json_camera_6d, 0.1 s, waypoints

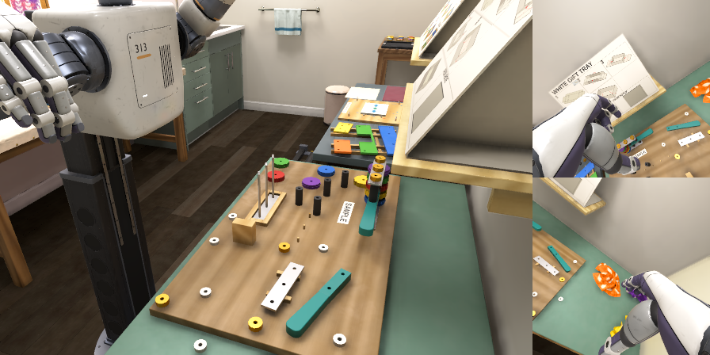R -246 -62 396, 1 89 46, 93 16 -32, 96, tips 15 -12 123, 21 106 124, 4 106 125, -13 107 122, -28 104 102. L 50 -366 624, -2 92 40, -93 -17 34, 50, tips 15 -1 124, 15 -89 124, 6 -43 74, -10 -40 66, -22 -39 60. Base. Camera 567, -1 -89 -46
{"right": {"position": [-0.246, -0.062, 0.396], "rotation": [0.358, -0.437, 0.825, 0.934, 0.157, -0.322], "gripper": 0.096, "thumb": [0.015, -0.012, 0.123], "index": [0.021, 0.106, 0.124], "middle": [0.004, 0.106, 0.125], "ring": [-0.013, 0.107, 0.122], "little": [-0.028, 0.104, 0.102]}, "left": {"position": [0.050, -0.366, 0.624], "rotation": [-0.378, 0.359, -0.853, -0.925, -0.168, 0.340], "gripper": 0.050, "thumb": [0.015, -0.001, 0.124], "index": [0.015, -0.089, 0.124], "middle": [0.006, -0.043, 0.074], "ring": [-0.010, -0.040, 0.066], "little": [-0.022, -0.039, 0.060]}, "base": [0.000, 0.000, 0.000]}

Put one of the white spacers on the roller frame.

{"right": {"position": [-0.246, -0.061, 0.396], "rotation": [0.358, -0.437, 0.825, 0.934, 0.158, -0.321], "gripper": 0.096, "thumb": [0.015, -0.012, 0.123], "index": [0.021, 0.106, 0.124], "middle": [0.004, 0.106, 0.125], "ring": [-0.013, 0.107, 0.122], "little": [-0.028, 0.104, 0.102]}, "left": {"position": [0.069, -0.320, 0.639], "rotation": [-0.399, 0.270, -0.876, -0.915, -0.180, 0.361], "gripper": 0.030, "thumb": [0.016, -0.016, 0.107], "index": [0.017, -0.074, 0.107], "middle": [0.006, -0.043, 0.074], "ring": [-0.010, -0.040, 0.066], "little": [-0.021, -0.039, 0.060]}, "base": [0.000, 0.000, 0.000]}
